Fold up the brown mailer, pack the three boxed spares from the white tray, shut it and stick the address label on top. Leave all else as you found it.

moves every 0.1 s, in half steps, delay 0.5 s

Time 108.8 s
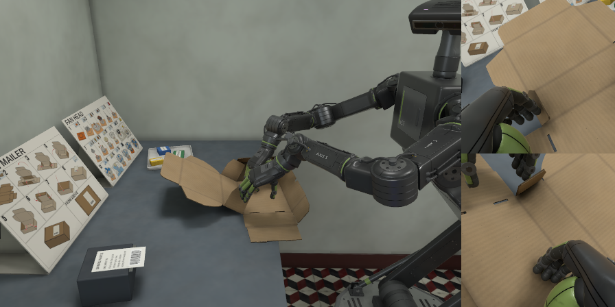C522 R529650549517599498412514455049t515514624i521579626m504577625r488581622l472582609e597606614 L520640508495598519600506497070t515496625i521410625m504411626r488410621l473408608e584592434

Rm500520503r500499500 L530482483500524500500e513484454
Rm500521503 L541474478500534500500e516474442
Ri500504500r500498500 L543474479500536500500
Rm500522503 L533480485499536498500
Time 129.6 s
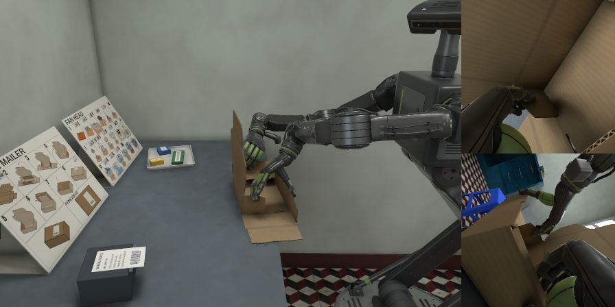C522 R515638563447576462523469408024t515521624i521561625m504559624r488558622l473560609e605613618 L533641506510589455599496513096t513514621i522388620m500387621r488392621l472394601e573572462

R496524493519512514500i501498500
R492534498514508516500t499505500m500501500
R491538502510504515500t499507499i501495499 Lt500502499i499502501m503502501r500495497l500496497
R495534503t500510499i501491498m500499500
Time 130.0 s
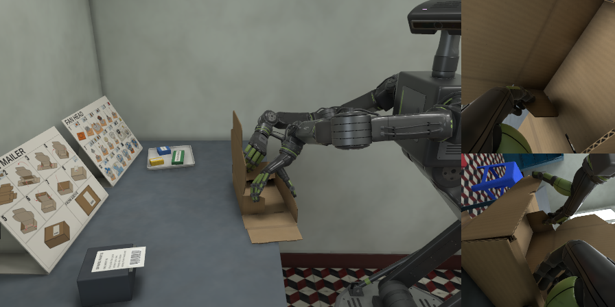C522 R515639562438577483511488401029t516519625i520564625m504562625r488558622l473560609e607611623 L533641506510589455599496513096t513515621i522387620m500386621r488392621l472394601e573572462

R496528505506500500500t500511499 Lm504503502r500496498
Rt501513498i501489498 Li498503501m505504501l499496497
Lm505505502
R496520505503500497500t501514498i501488498 Li498503502m506506502
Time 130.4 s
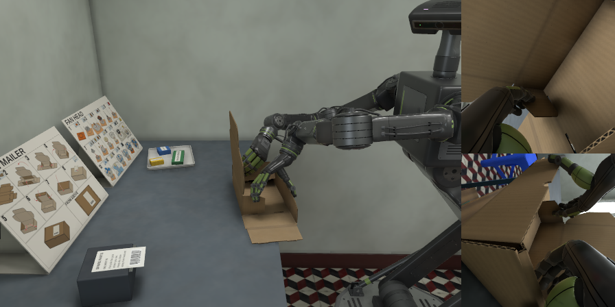C522 R513641561428569494506497400035t515517625i520570626m504562625r488558622l473560609e609613623 L533642506510589455599496513096t515517620i522386620m500385621r488391620l472394601e573572462

R501506504500498492500t501515498i501487498m500498499 Li498503502
R503488505496494486500 Lm507506502
R506472502491494487500t501512498i501487497 Li498503501m507506502
R507464498493494490500t499509499i501489498m501499500
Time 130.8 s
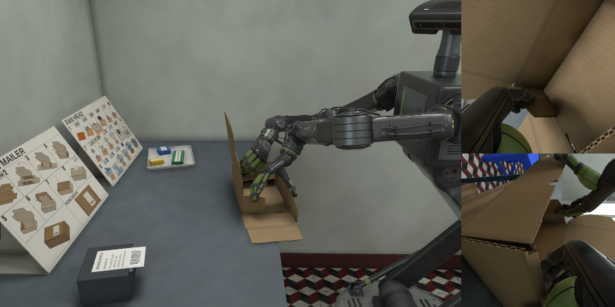C522 R513641561428569494506498400034t515518624i519571626m504562625r488558622l473560609e609613623 L533642506510589455599496513096t515518619i522387620m500385621r487388618l472392600e573572462

R507474496496494493500t498507499i501491498m500501500 Li497502500m508504501
R505490491502498494500t498505499i501496499
R503498488511508497500 Lm509504501
R503502488521516498500t499505499 Li496502500
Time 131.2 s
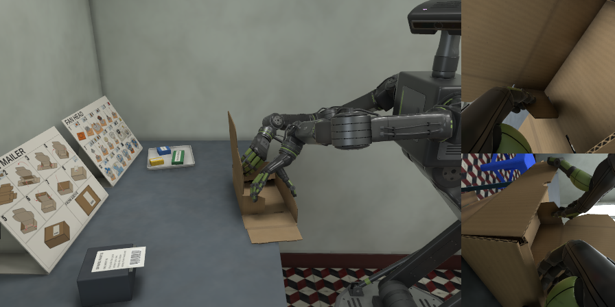C522 R514639561433574488509492401030t516520625i520569627m504561624r488558622l473560609e608611623 L532641506509589455599497513096t515518619i522389622m501388622r487388618l472391599e573572462

R503502490525520499500t499505499i500501500 Lm510503501
R501504490525520499500 Lm510503501
R501504490525520499500 Li495502500m511503501
R501504490525520499500i500499500
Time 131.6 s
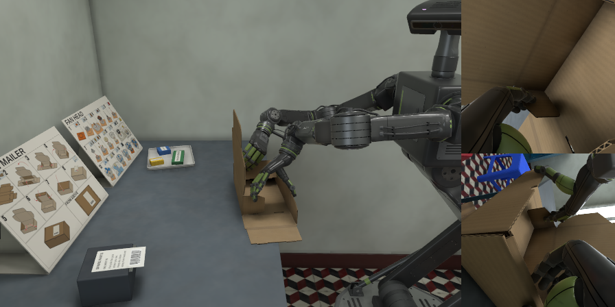C522 R515637561437577492507496400029t516518625i521563625m504562624r488558622l473560609e606609623 L533641507509589455599497513096t515518619i523388621m501388622r487388618l472391599e573572462

R500508492527520499500t500509499i500498500 Li494502501
R500510494525518499500t500513498i500495499
R499510498515512500500t500516498i500494499m500499500 Li493503501m511505502
Rt501517498
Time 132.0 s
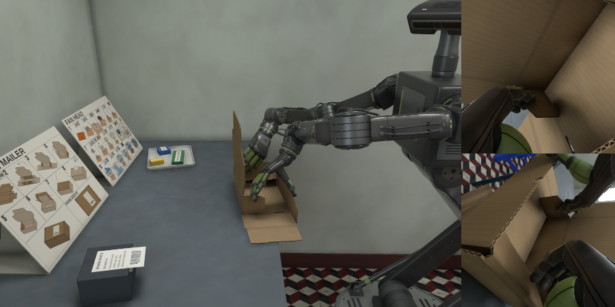C522 R515637561438577516492514401032t515516625i521565625m504562624r488558622l473560609e603606622 L533641506509589455599497513096t515518619i523388620m503388622r487387618l472391599e573572462

Li492503501
Rt502515498i500495499
Rt502513498i500496499 Li491503500
R499512502501498498500t502511499m500501500
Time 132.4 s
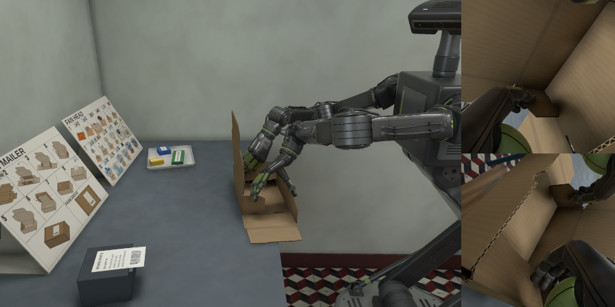C522 R515637560441574531482526405034t514514625i521564625m504562624r488558622l473560609e599605618 L533641506509589455599497513096t515518619i523388621m503387622r487387618l472391599e573572462

R501510504490492497500i500497499 Lm512506501
R504506507480486498500t502513499i500496500 Li491503500l500499499
R508504509473482499500t502514498i500495499 Li490503500
R509502507471480498500t503515498i500494499m500499500
R507500504474480497500t503511499i500495499
